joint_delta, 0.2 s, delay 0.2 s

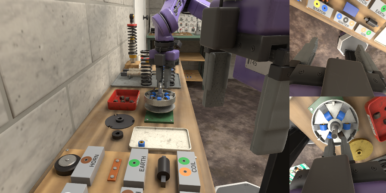R joints 131 49 54 126 -45 -87 40, 399 -167 106, 0 1 -100, 78 -63 0, 18. L joints 155 60 40 106 -23 -115 71, 451 329 241, 0 1 -100, 0 -100 -1, 94. Torso joints 603. Base. Camera 592 517 352, -16 -91 -38, -98 18 -1

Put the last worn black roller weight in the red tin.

R463524534491488462297500 B500500500
